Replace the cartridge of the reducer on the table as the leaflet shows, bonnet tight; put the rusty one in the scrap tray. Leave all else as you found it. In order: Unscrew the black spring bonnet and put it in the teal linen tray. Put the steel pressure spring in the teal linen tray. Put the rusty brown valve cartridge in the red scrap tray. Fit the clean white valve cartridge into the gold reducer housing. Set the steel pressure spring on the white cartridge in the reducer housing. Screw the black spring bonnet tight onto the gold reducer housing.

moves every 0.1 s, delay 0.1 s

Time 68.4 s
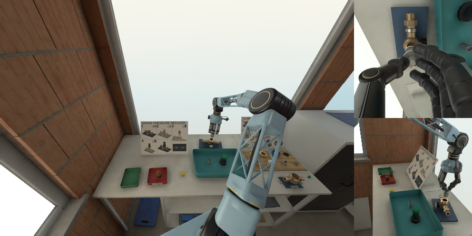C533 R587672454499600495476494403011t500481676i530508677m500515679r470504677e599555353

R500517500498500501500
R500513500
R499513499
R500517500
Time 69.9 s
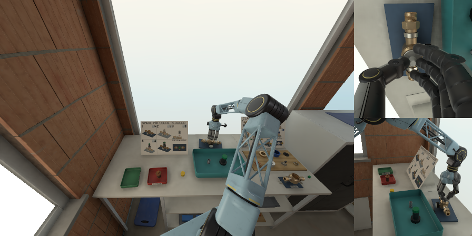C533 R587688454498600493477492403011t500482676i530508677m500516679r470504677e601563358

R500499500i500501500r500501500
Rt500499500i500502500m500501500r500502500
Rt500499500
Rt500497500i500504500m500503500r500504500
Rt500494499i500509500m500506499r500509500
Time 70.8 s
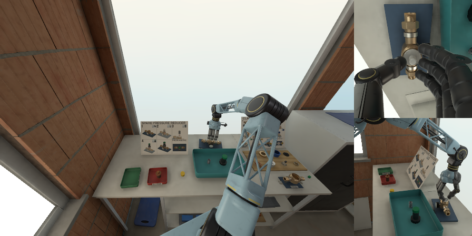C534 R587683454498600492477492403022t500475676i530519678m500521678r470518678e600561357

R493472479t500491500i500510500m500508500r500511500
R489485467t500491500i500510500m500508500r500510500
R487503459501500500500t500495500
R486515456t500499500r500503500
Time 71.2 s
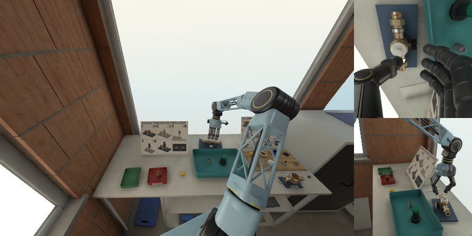C533 R584677441498600493476493403040t500466676i530529678m500529679r470530678e599550347

R486517455500500500500t500501500
R486517454e499485481
R486518454e498486483
R486518455500500500500e496486485
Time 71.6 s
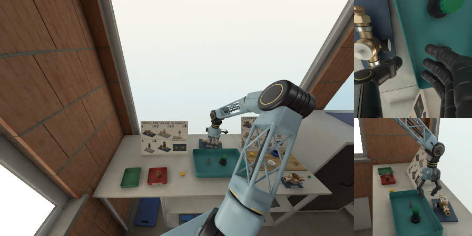C533 R578685422498600494476494403040t500467676i530531678m500530679r470530678e598542339

R486518456
R487516460
R490513466
R493508478
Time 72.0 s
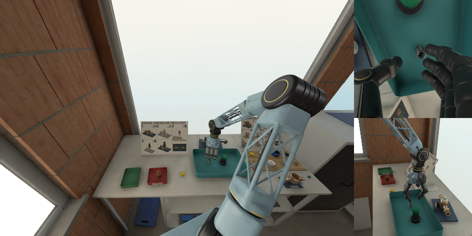C533 R572692405499600494477494403040t500467676i530531678m500530679r470530678e595537334

R497503490
hold
hold
R500502501
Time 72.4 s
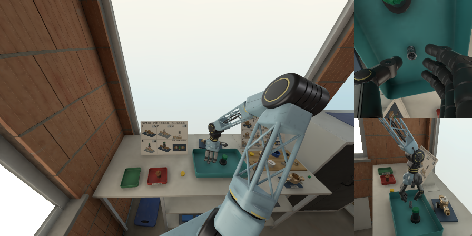C533 R572693402498600494477494403040t500467676i530531678m500530679r470530678e595536333

R500511501
R500521502
R500526501
R499524501500500499500
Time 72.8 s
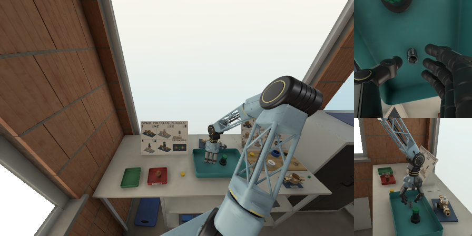C533 R571700402498600494477493403040t500467676i530531678m500530679r470530678e596541338

R499514500
hold
hold
Rt500502500i500498500m500497500r500498500
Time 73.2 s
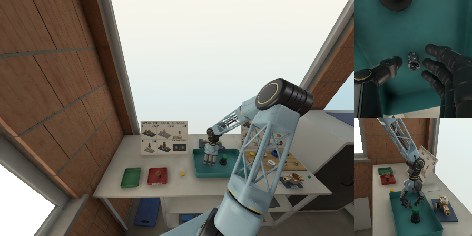C533 R571704403499600494477494403040t500467676i530531678m500530679r470530678e596542341

Rt500505500i500495500m500494500r500495500
Rt500505500i500495500m500494500r500495500
Rt500505500i500495500m500494500r500495500
Rt500505500i500495500m500494500r500495500
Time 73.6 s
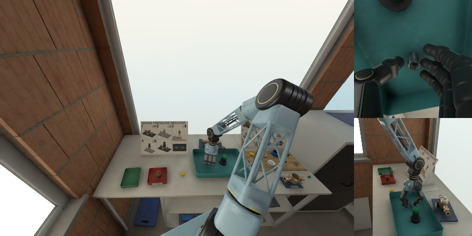C533 R571704402499600494477494403029t500472676i530526678m500524679r470526678e596542341

Rt500505500i500495500m500494500r500495500
Rt500505500i500495500m500494499r500495500
Rt500505500i500495500m500493499r500495500
Rt500500499i500495500m500499499r500495500
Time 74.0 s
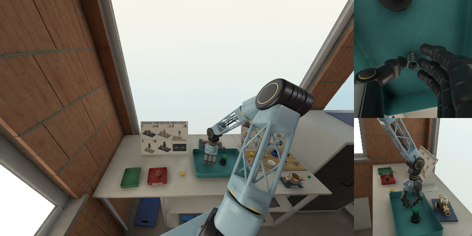C533 R571704402499600494476494403021t500476676i530520678m500519679r470520678e596542341

Rt500499500i500495500r500495500
Ri500495500r500495500
Ri500495500r500495500
Ri500495500r500495500
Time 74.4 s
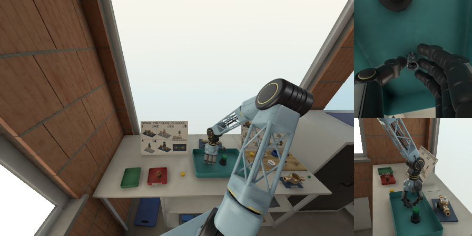C533 R571704402499600494476494403022t500474676i530513678m500520678r470513678e596542341

Ri500495500r500494500
Ri500495500r500494500
Rt500503499i500499499r500499499
Rt500506498i500499499m500497499r500500499
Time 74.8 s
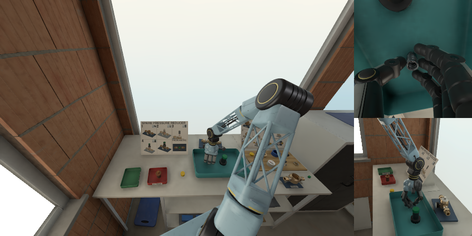C533 R571704402499600494476494403022t500474676i530509678m500520678r470508678e596542341

hold
Rm500496499r500499500
hold
hold
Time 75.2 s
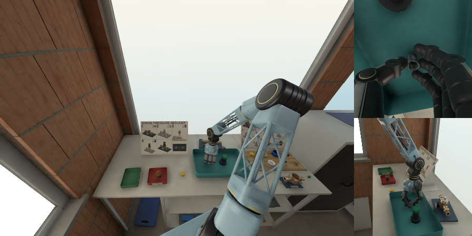C533 R571704402499600494476494403020t500477675i530509677m500520678r470508678e596542341

R501487502
R502474507m500495498
R506467519
R510470533
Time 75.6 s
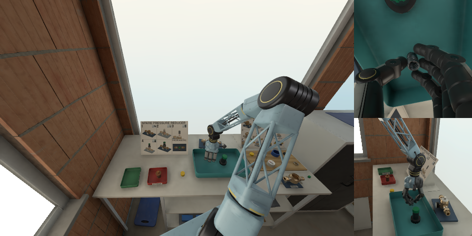C533 R573695407499600494476494403020t500477675i530509677m500520678r470508678e596539337

R513472542
R514474543
R513474544
R513475544
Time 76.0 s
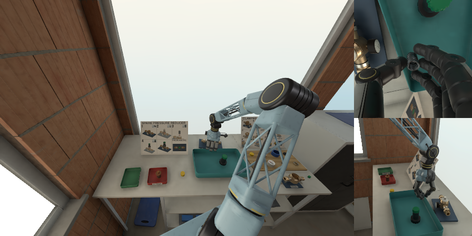C533 R579682427499600493476493403020t500477675i530509677m500520678r470508678e597543340

R513475544
R514475543501500500500
R514476544
R513481543
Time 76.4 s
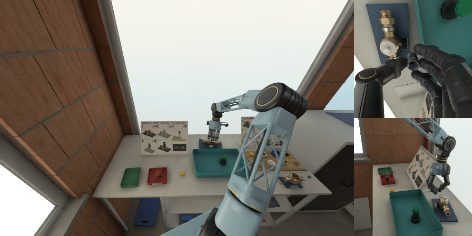C533 R584673444499600494476494403020t500477675i530509677m500520678r470508678e598549347

R510497533
R507511521
R504512510
hold
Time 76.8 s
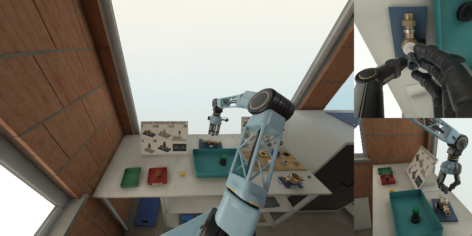C534 R587674454499600493476493403020t500477675i530509677m500520678r470508678e599556354

hold
hold
R501506500497500501500
R501512500494500501500
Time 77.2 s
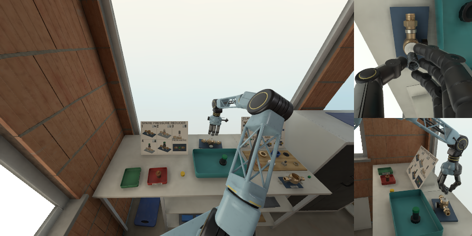C533 R588675454499600492476492403020t500477675i530509677m500520678r470508678e599557355

R500514501495500500500
R500511500
R500510499
R500512500
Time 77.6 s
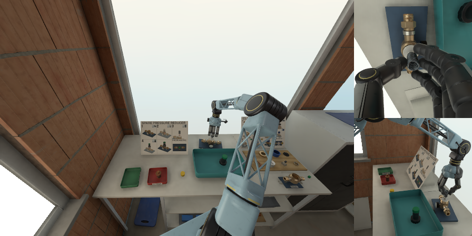C533 R588680454499599488476488404020t500477675i530509677m500520678r470508678e599561358

R500511501
R500507500
R500503499
hold
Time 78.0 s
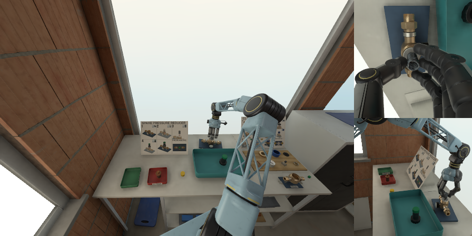C533 R588684454499599488476488404020t500477675i530509677m500520678r470508678e599563359

hold
hold
hold
R500499500t500502500
Rt500501500m500498500
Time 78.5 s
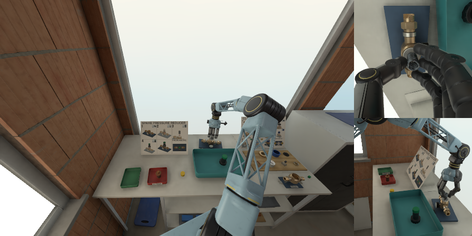C533 R588684454499599488476488404020t500477676i530509677m500520678r470508678e599563359

R500498500t500499500m500501500
Ri500501500r500501500
Rt500499500i500502500m500501500r500502500
R499499499t500499500m500501500
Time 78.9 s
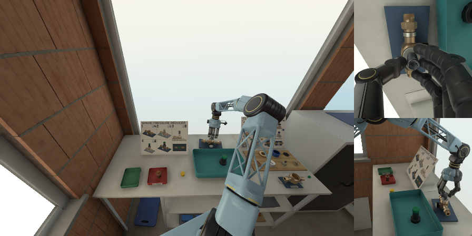C533 R588683454499599488476488404023t500475676i530510677m500522678r470508678e599563359

Rt500497500i500504500m500503500r500504500
R500500500t500493500i500509500m500506500r500509500
Rt500490500i500516501m500509500r500516501
Rt500491500i500517501m500508500r500518501
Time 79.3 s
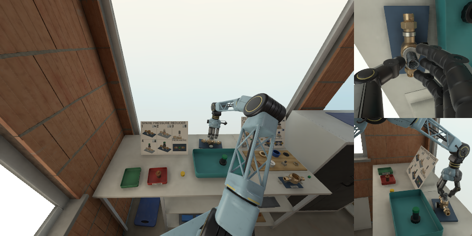C533 R588683454499599488476488404034t500470676i530519678m500527678r470517678e599563359

R500499500m500505500
Rt500498500i500506500m500501500
Rt500501500
Rt500502500
R500493500t500498500i500505500m500503500r500505500
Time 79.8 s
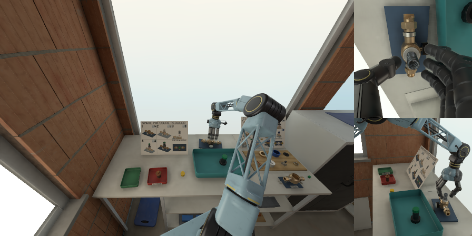C533 R588683454499599488476488404043t500465676i530530678m500531678r470530678e599563359

R499480500t500495500i500507500m500506500r500508500
R500468495
R503463486e502479479
R508472474501500500500
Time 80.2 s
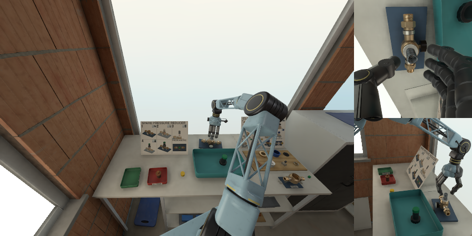C533 R588674453499599488476488404052t500461676i530536678m500536679r470537679e599556354

R511492462502500500500
R512508454503500500500
R512514452503500500500
R513514452503500500500
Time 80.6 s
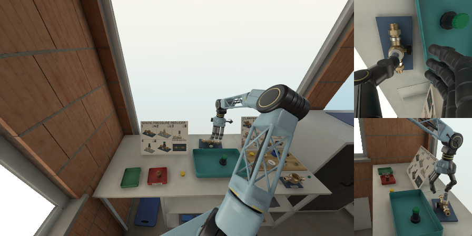C533 R593672434499600493476493403053t500461676i530537678m500537679r470538679e602544339

R513514453503500500500
R513514452503500499500
R513514452502500499500
R511513457502500500500
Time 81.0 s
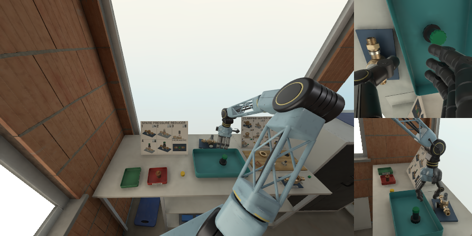C533 R598677416500600498477498403053t500461676i530537678m500537679r470538679e603536325

R510511464502500500500
R507507475
R502503489
R500501498
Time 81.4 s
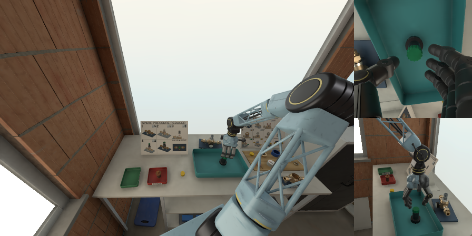C533 R602681403500600500477500403053t500461676i530537678m500537679r470538679e603532318

hold
hold
R500510501
R501522502
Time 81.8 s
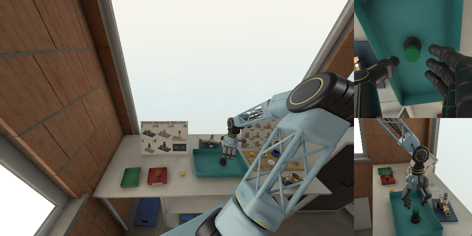C533 R602681403500600500477500403053t500461676i530537678m500537679r470538679e603533319

R501526502
R500523501
R499513500
R500505500
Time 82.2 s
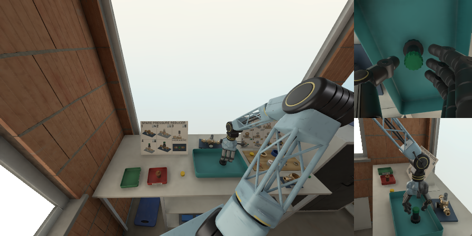C533 R602692403500600500477500403053t500461676i530537678m500537679r470538679e606538324

hold
Rt500502500i500498500m500497500r500497500
Rt500505500i500494500m500494500r500494500
Rt500509500i500491500m500491500r500491500
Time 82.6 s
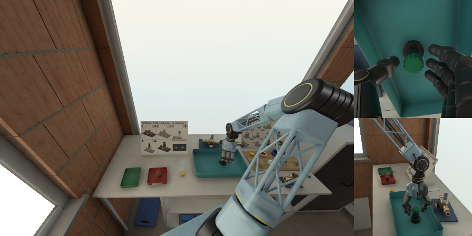C533 R602692403500600500477500403049t500462676i530535678m500535679r470535679e606538324

Rt500507500i500494500m500494500r500494500
Rt500505500i500494500m500494500r500494500
Rt500502500i500499500m500499500r500499500
Rt500505499i500497499m500496499r500497499
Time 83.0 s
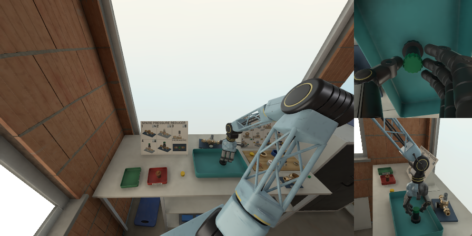C533 R602692403500600500477500403037t500468676i530528678m500529679r470528679e606538325

Rt500510497i500496498m500494498r500495498
Rt500513496i500494498m500492497r500493498
hold
Rt500511497i500496499m500488497r500496499
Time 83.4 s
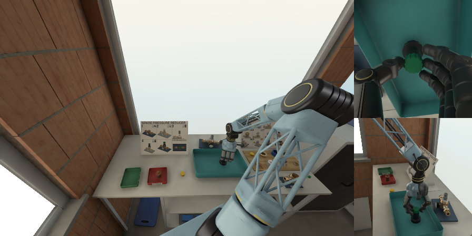C533 R602692403500600500477500403035t500472675i530524676m500530678r470523677e606538325

Ri500497500m500486497
Rr500498500
R500498500t500508498
R500487500t500507498m500488497
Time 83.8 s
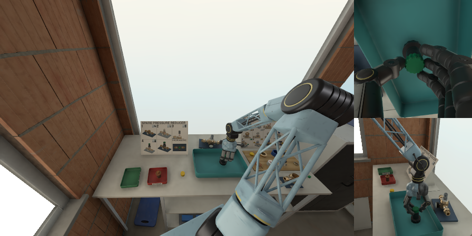C533 R602692403500600500477500403034t500474675i530520676m500531679r470520676e606538324

R499473500t500506499i500501501m500489498r500501501
R498460502t500504499i500502501m500490498r500502501
R498454507500499500500t500503500
R495456517500498500500t500502499i500502500m500491498r500502500
